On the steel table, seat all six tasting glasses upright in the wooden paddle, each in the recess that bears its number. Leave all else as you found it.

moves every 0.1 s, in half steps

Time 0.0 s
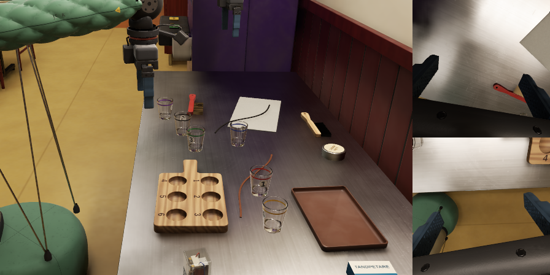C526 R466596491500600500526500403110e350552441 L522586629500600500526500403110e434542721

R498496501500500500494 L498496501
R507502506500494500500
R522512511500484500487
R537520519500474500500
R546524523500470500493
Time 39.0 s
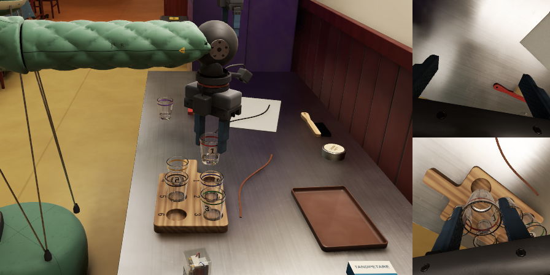C526 R505612457500600500579500439047e378550444 L522586629500600500526500403110e434542722

R494558501
R496540501
R495528503
R495522503
R496514501
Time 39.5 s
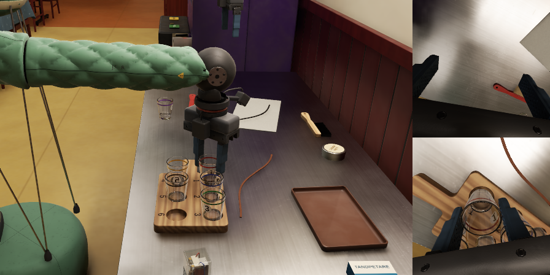C526 R505624457500600500579500439047e378554446 L522586629500600500526500403110e434542722

R496506499
R496502499500500500511
hold
hold
hold
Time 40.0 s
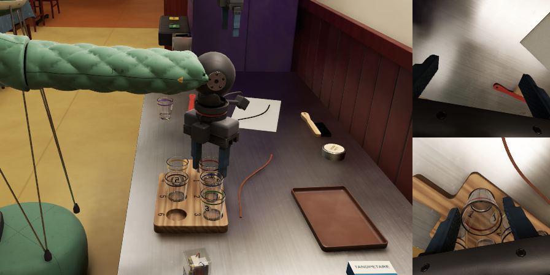C526 R504625457500600500579500439058e378555447 L522586629500600500526500403110e434542722

hold
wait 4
R498496501
hold
hold
hold
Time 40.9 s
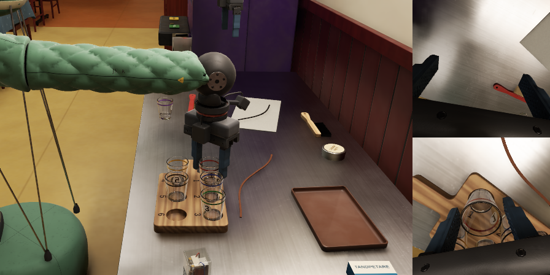C526 R505625457500600500579500439058e378555447 L522586629500600500526500403110e434542722

R498470501
R494444507
R488422526
R478424552500500500503
R470442577
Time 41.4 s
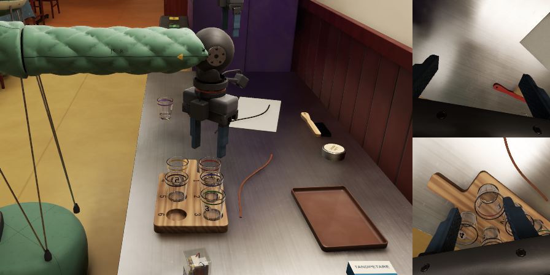C526 R503613462500600500579500439058e377550444 L522586629500600500526500403110e434542722

R465466599500500500504
R463488606
R462494610e510534521
R461498606e511538523
R461498608502500500503
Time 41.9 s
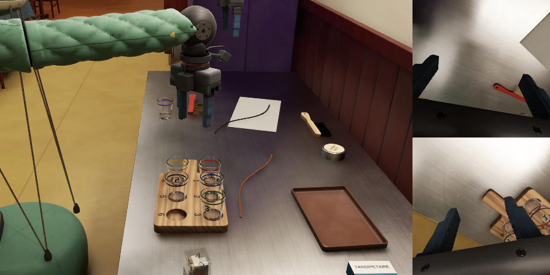C526 R495609489500600500579499439062e375555446 L522586629500600500526500403110e434542721

R461496608
R461496608
R461498608
R461498608500500500503e526546537
R463498608e527550541
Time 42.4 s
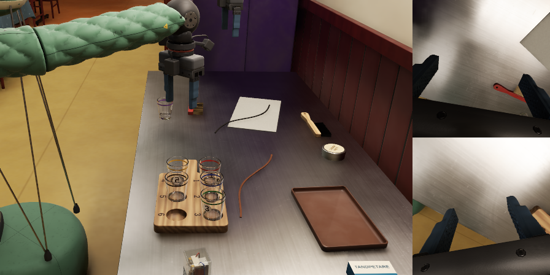C526 R485608517500600499579499439068e377563451 L522586629500600500526500403110e434542721

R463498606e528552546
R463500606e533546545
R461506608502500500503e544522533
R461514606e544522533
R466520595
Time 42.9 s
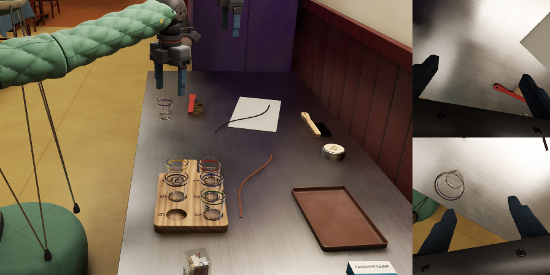C526 R477610545500600500579499439071e385571459 L522586629500600500526500403110e435542721

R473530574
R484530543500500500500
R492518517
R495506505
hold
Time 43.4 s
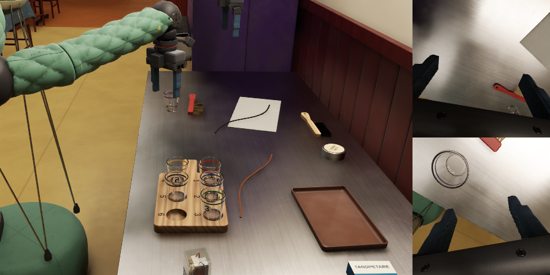C526 R473617556500600500579500438071e386578465 L522586629500600500526500403110e435542721

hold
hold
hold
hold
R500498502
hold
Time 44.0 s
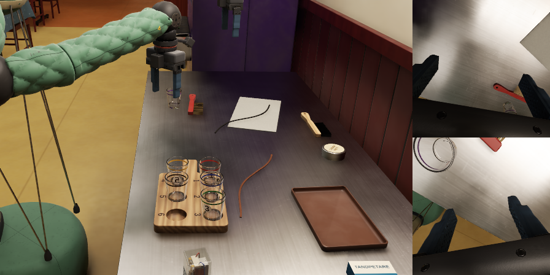C526 R473617556500600500579500439071e386578465 L522586629500600500526500403110e435542721

hold
hold
R500486510
R502476525
R509480551e553504529
R512490573e566508542
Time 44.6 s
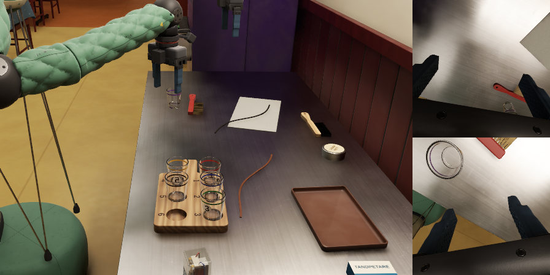C526 R474614561500600500579500439071e391579468 L522586629500600500526500403110e435542721

R516496582e568514553
R512502581e567510548
R509508558e550504534
R504510536
R498506516
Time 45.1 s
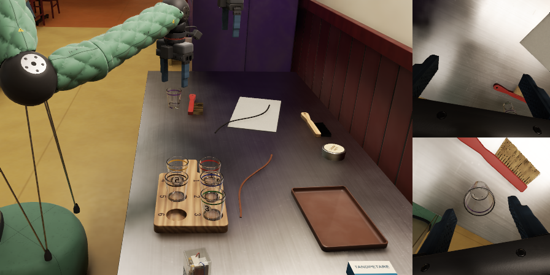C526 R478616577500600499579500438071e404580477 L522586629500600500526500403110e435542721

R497500505
hold
hold
R499520498
R497540495502500500500
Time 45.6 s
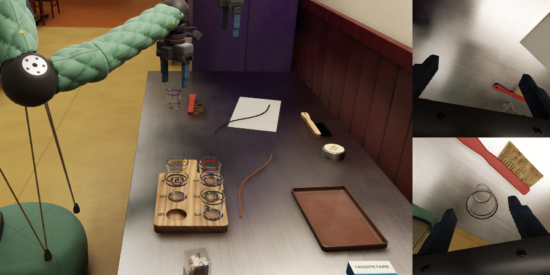C526 R478618578500600500579500439071e404581478 L522586629500600500526500403110e435542721

R495548497
R496542499500500500460
R496528501500500500460
R498510501500500498460
R498500501500500498460
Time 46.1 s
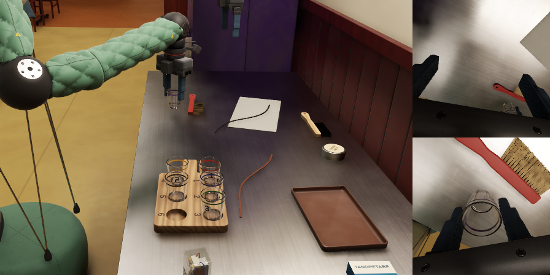C526 R478627577500600501579501439047e401583477 L522586629500600500526500403110e435542721

R498500501500500500490
R498500501500500500490
R498500501500500500490
hold
hold
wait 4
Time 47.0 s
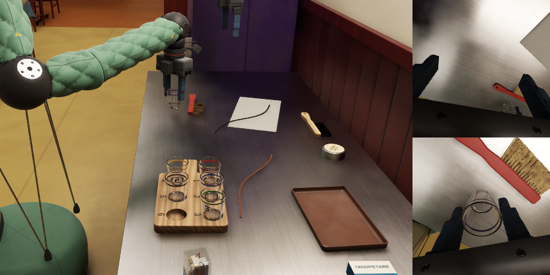C526 R478627577500600501579501439047e401583477 L522586629500600500526500403110e435542721

R498474500
R499446498
R500416482
R501408461
R504418431
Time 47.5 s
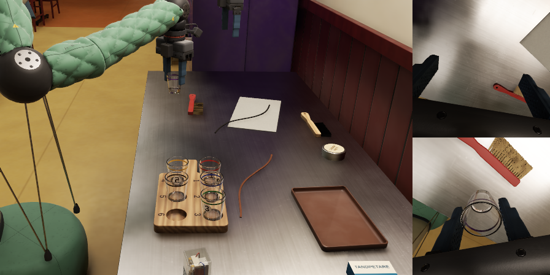C526 R478611571500600501579500439047e403577473 L522586629500600500526500403110e435542721

R503442408
R504468394e470438434
R507484389498500500500e464436434
R507494389e463434438
R508496387
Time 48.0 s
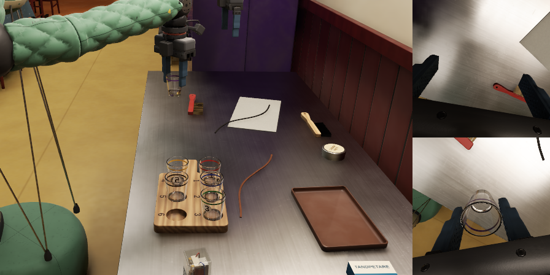C526 R480605543500600500579500439047e394559454 L522586629500600500526500403110e434542721

R508498387
R508496387
R507496389
R505496388e472422461
R506496395
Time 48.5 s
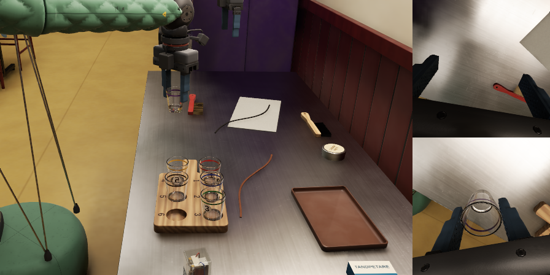C526 R483606514500600500579500439047e383533439 L522586629500600500526500403110e434542721

R504496404e478450479
R504496402498500500500e467496490
R502498394e456520494
R501498387e460522497
R504496384e468512497
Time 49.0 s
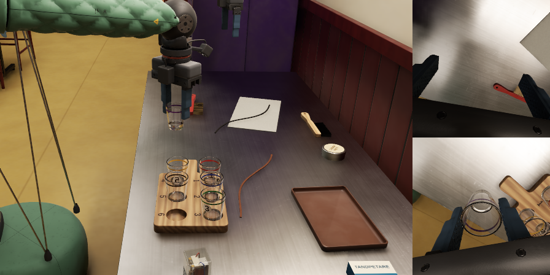C526 R485606486500600500579500439047e372528434 L522586629500600500526500403110e434542721

R505496390
R507496391
R507496391
R507496391
R507498389
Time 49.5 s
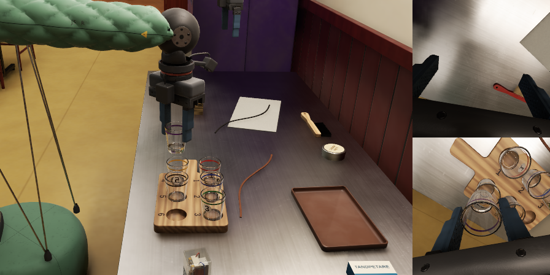C526 R487606457500600500579500439047e363532434 L522586629500600500526500403110e434542722

R507498391e513490499
R507496391e519484498
R507496391e523480497
R506496403
R503496427
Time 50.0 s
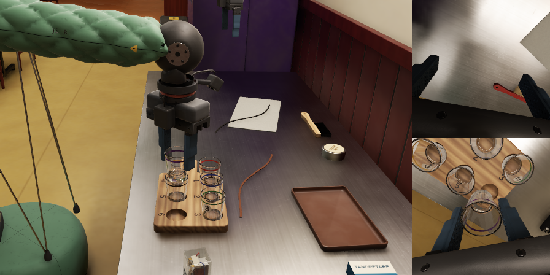C526 R489606429500600500579500439047e362531434 L522586629500600500526500403110e434542722

R500494457
R497494485
hold
R497496503
hold
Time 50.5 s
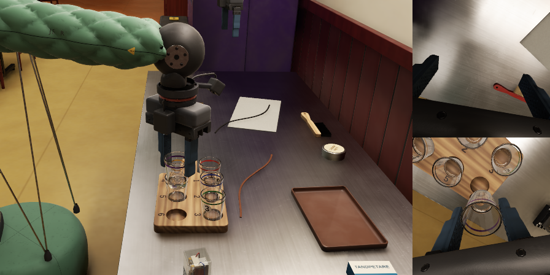C526 R489606425500600500579500439047e363530434 L522586629500600500526500403110e434542722

R495508503
R493530504
R492552506
R495564505
R495560505
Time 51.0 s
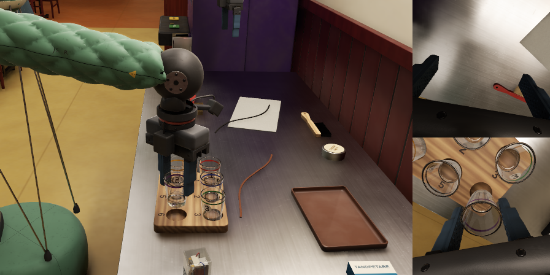C526 R489618425500600500579500439047e364532434 L522586629500600500526500403110e434542722

R495542503
R495528503
R495520503
R495514503
R496506501
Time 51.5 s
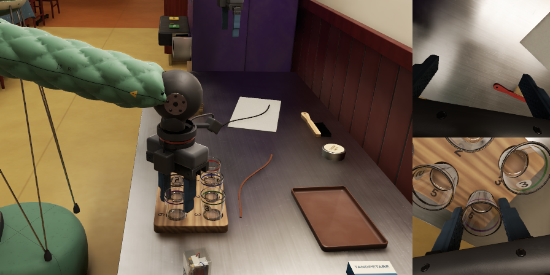C526 R489625425500600500579500439047e366534435 L522586629500600500526500403110e434542722

R496502501500500500511
hold
hold
hold
hold
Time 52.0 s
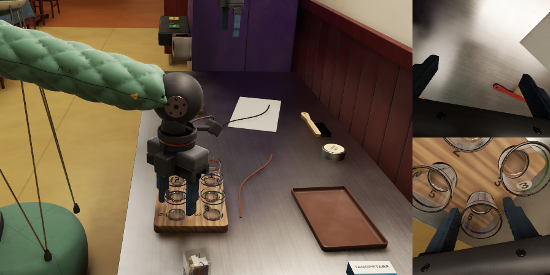C526 R489626425500600500579500439058e366535435 L522586629500600500526500403110e434542721

hold
hold
R495494503
R495484503
R496464501e515486497
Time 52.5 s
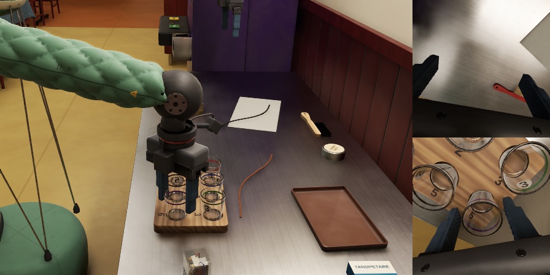C526 R489624425500600500579500439058e366534435 L522586629500600500526500403110e434542722

R494438501
R489418502
R477406501500500500509
R464408498
R448416492500498500527
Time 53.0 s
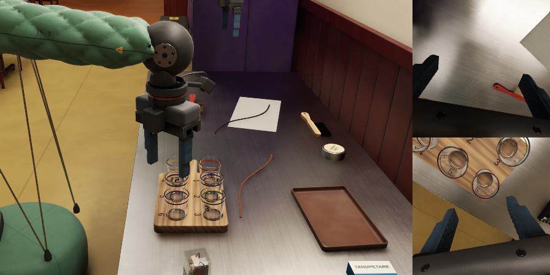C526 R484603424500600499579499439077e358532433 L522586629500600500526500403110e434542722

R439428490
R437442489502500500507
R450460493
R468476497500500502500
R485490501
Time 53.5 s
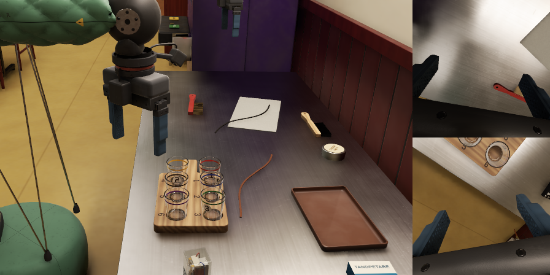C526 R472592422500600500579499439092e345537435 L522586630500600500526500403110e434542722

hold
hold
hold
hold
hold
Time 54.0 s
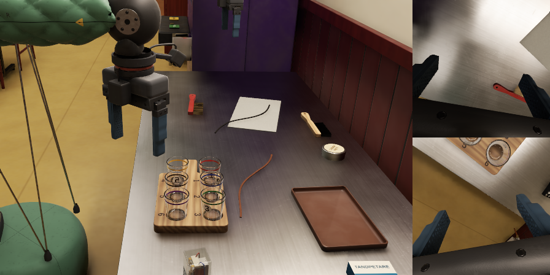C526 R472592422500600500579500439092e345537435 L522586629500600500526500403110e434542721

hold
hold
hold
hold
hold
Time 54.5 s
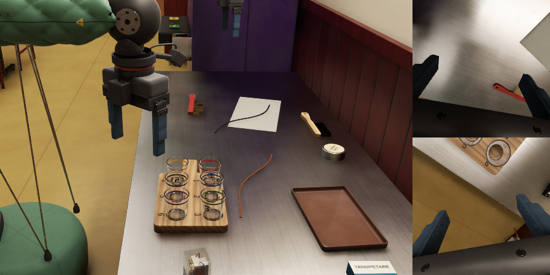C526 R472592422500600500579500439092e345537435 L522586629500600500526500403110e434542721

hold
hold
hold
hold
hold
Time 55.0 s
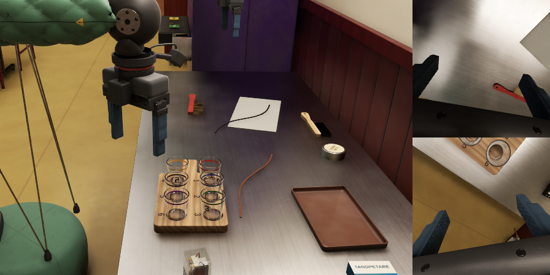C526 R472592422500600500579500439092e345537435 L522586629500600500526500403110e434542721

done
